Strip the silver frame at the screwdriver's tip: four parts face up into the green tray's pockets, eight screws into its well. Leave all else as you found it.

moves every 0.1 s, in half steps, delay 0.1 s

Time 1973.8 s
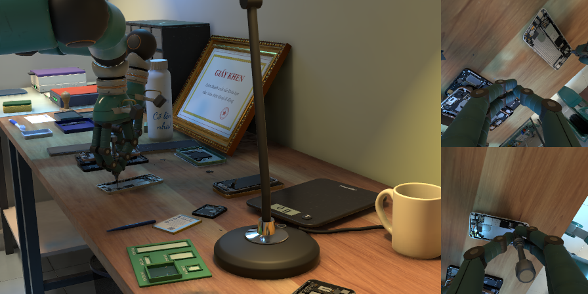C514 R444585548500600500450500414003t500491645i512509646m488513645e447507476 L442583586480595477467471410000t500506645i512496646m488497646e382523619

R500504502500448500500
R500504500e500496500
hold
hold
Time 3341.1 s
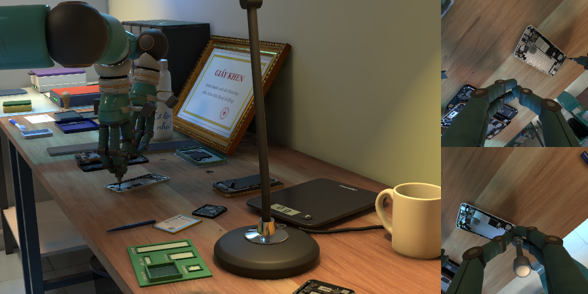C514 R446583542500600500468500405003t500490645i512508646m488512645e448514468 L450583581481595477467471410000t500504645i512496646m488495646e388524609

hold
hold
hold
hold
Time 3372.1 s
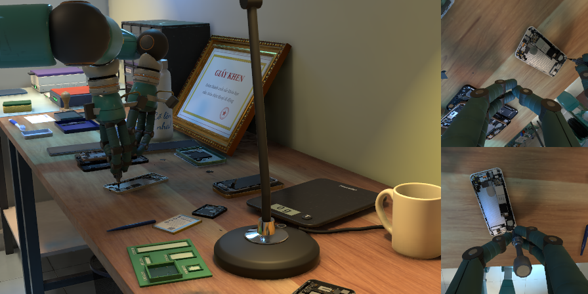C514 R445584543509600497552492415004t500489645i512508646m488512645e448514472 L450583581481595477467471410000t500504645i512496646m488495646e388524608

Rt500516492i500493497m500482492
Rt500518490i500492496m500481491
Rt500520489i500490495m500479490
R500498500i500490496
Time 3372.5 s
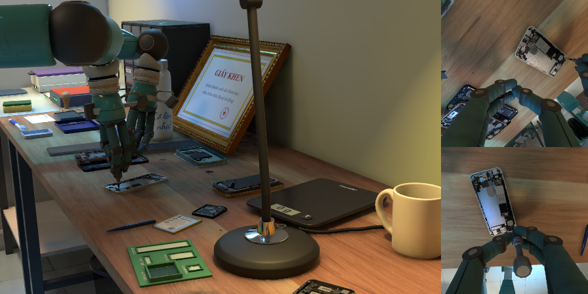C514 R445584543509600496552492415003t500490644i512508646m488512645e448514472 L450583581481595477467471410000t500504645i512496646m488495646e388524608

R500494500t500517491i500493497m500481491
R500492500t500513494i500496499m500484493
Ri500495498
hold
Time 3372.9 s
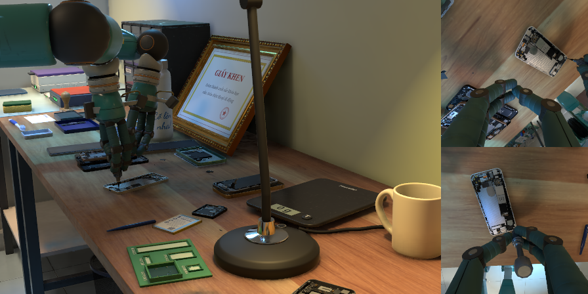C514 R444583543509600496552492415004t500490645i512508646m488512645e448513472 L450583581480595477467471410000t500504645i512496646m488495646e388524608

R498500502
hold
R500502502
R500504500
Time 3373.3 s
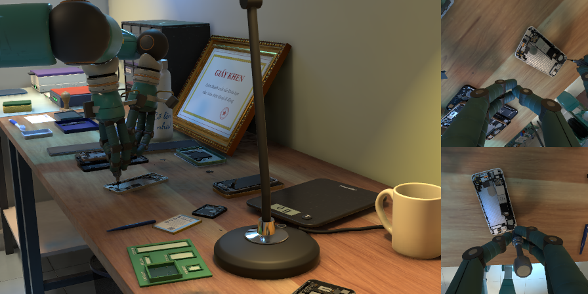C514 R444583543509600496552492415004t500489645i512508646m488512645e448513472 L450583581481595477467471410000t500504645i512496646m488495646e388524608

R500506500
R500504500
R500504500
Rt500516492i500493497m500482492
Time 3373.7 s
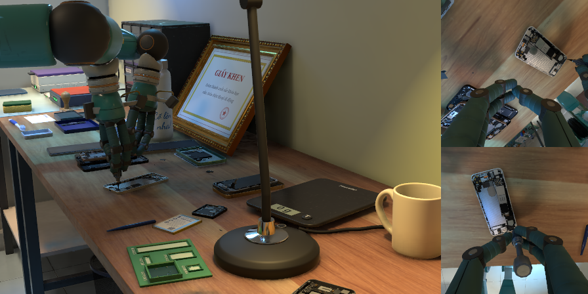C514 R444583544509600497552492415004t500489645i512508646m488512645e448514472 L450583581481595477467471410000t500504645i512496646m488495646e388524608

Rt500518491i500491497m500481491
Rt500520489i500490495m500479490
Ri500490496
hold
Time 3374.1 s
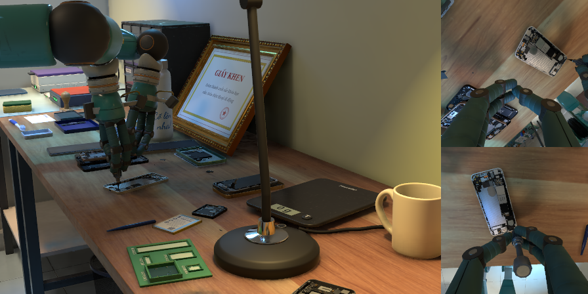C514 R444583544509599497552492415003t500490645i512508646m488512645e448514472 L450583581481595477467471410000t500504645i512496646m488495646e388524608

hold
hold
hold
hold
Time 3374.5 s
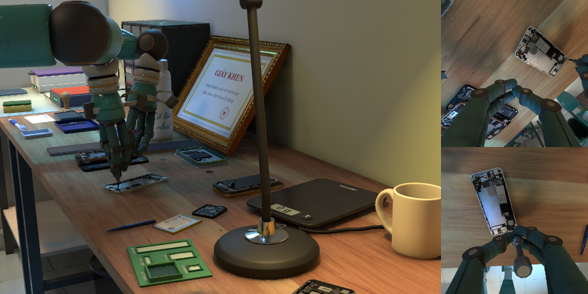C514 R444583544509599496552492415003t500490644i512508646m488512645e448514472 L450583581481595477467471410000t500504645i512496646m488495646e388524608

R500500500
R500496500
hold
Rt500515493i500494497m500483492
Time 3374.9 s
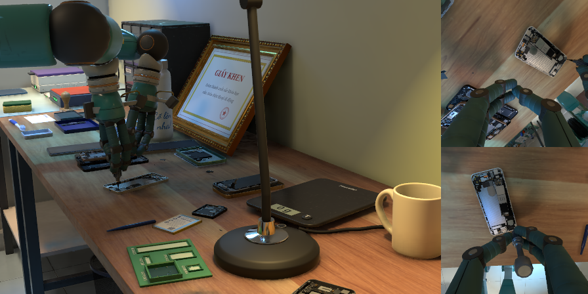C514 R444583544509600496552492415003t500490644i512508646m488512645e448513472 L450583581480595477467471410000t500504645i512496646m488495646e388524608

Rt500513494i500495498m500484493
R500502500
R500504500
R500504500
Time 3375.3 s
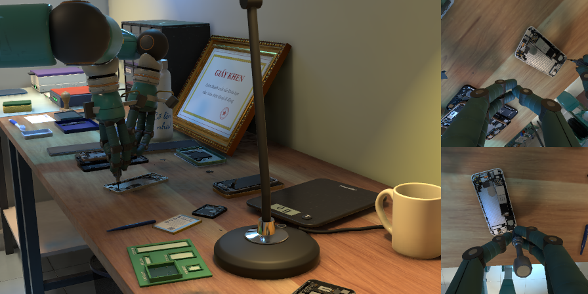C514 R444583544509600497552492415004t500489645i512508646m488512645e448514472 L450583581481595477467471410000t500504645i512496646m488495646e388524608

R500504500
R500506500
Rt500515493m500483493
Rt500517492i500492497m500481492
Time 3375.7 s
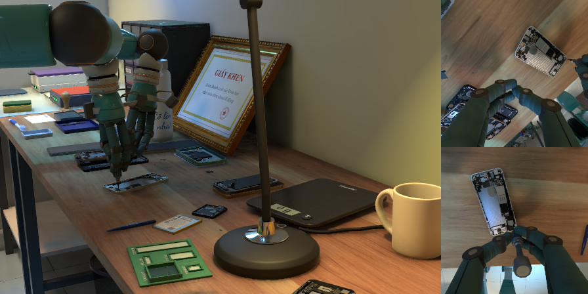C514 R444583544509599497552492415004t500489645i512508646m488512645e448514472 L450583581481595477467471410000t500504645i512496646m488495646e388524608

Rt500519490i500491496m500480490
Rt500520489i500490495m500479490
R500504498500496500500
R500504498500470500500i500490496
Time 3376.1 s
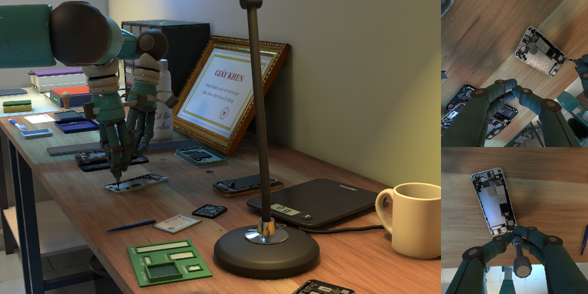C514 R444583544509599497553492415003t500490644i512508646m488512645e448514472 L450583581481595477467471410000t500504645i512496646m488495646e388524608

R500504498500440500500e500496490
R497504496500416500500
R497504496500400500500
R499504494500394500500e500496474
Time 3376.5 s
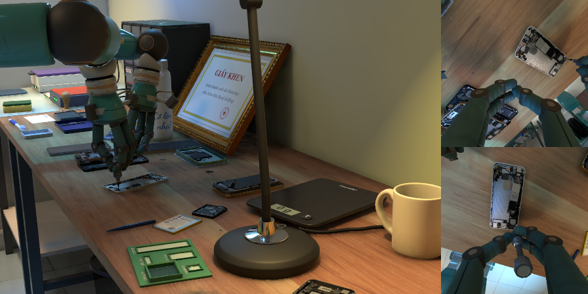C514 R444583543510599502590492457003t500490644i512508646m488512645e448513469 L450583581481595477467471410000t500504645i512496646m488495646e388524608

R499504494500394502500
R499504494500392502500
R501504494500392500500e499498480
R503504493500392500500
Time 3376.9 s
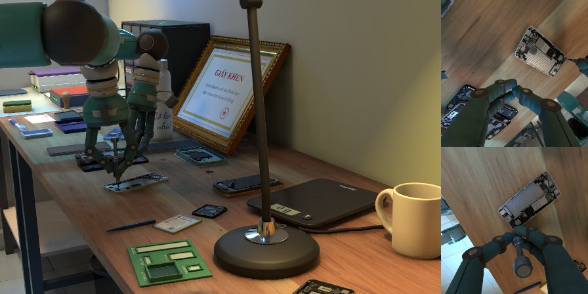C514 R443583542506599508597493523003t500490644i512508646m488512645e448513465 L450583581481595477467471410000t500504645i512496646m488495646e388524609

R503504495500400500500
R501504496500436500500
R502504498
hold
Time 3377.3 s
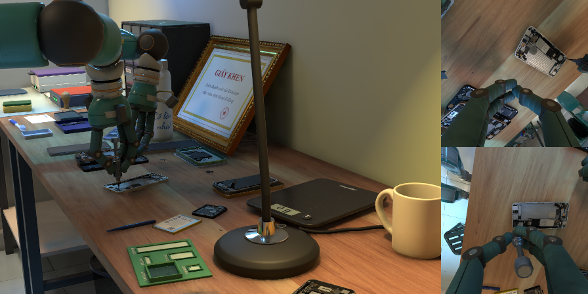C514 R444583542501599511569492572003t500490644i512508646m488512645e447513462 L450583581481595477467471410000t500504645i512496646m488495646e388524609

hold
hold
R500500498
R500496498
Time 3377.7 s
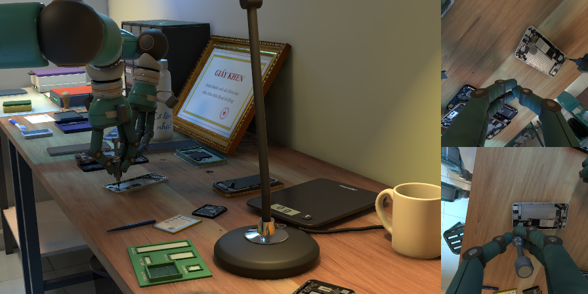C514 R444583542500599510569492572003t500490644i512508646m488512645e447513462 L450583581481595477467471410000t500504645i512496646m488495646e388524608

R500494500
Rt500514493i500494497m500483492
Rt500513494i500495498m500484493
hold
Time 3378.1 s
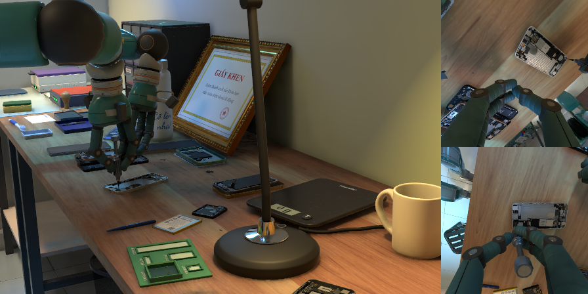C514 R444583542500599510569492572004t500489644i512508646m488512645e447512462 L450583581481595477467471410000t500504645i512496646m488495646e388524608

R500502500
R498504500
R498504500
R500504500
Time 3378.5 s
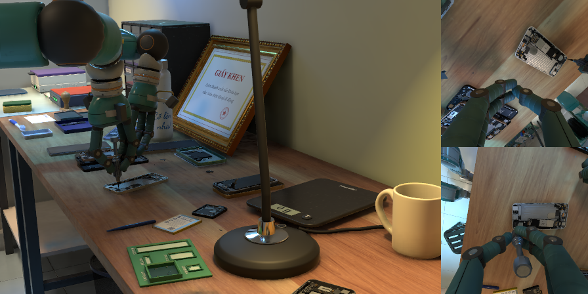C514 R444583542500599510569492572004t500489645i512508646m488512645e447513462 L450583581481595477467471410000t500504645i512496646m488495646e388524608

R500504500
R500504500
Rt500515493i500494498m500483493
Rt500517492i500492497m500482492
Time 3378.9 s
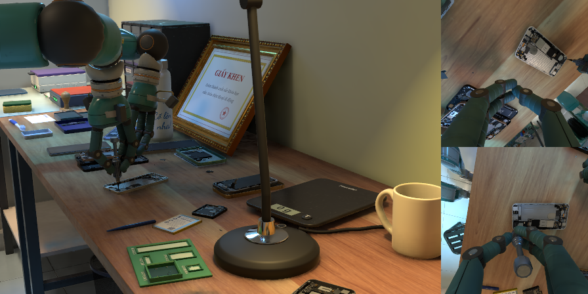C514 R444583542501599510569492572004t500489645i512508646m488512645e447513462 L450583581481595477467471410000t500504645i512496646m488495646e388524608

Rt500519490i500491496m500480490
Rt500520490i500490496m500479490
R500504500498494500500
R502504498498470500500
R504504497500442500500e500498500
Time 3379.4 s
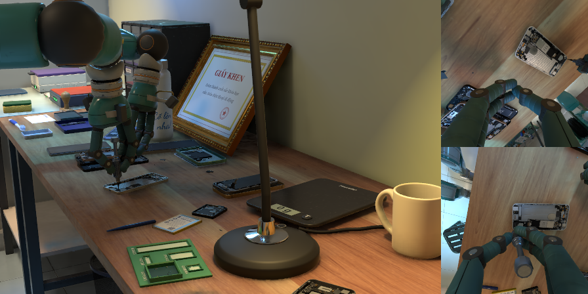C514 R444583542500600510562493578003t500490645i512508646m488512645e447513462 L450583581481595477467471410000t500504645i512496646m488495646e388524608

R504504497500418500500
R506504497498402500500
R506504499498396500500
R506504499500394502500e501504516
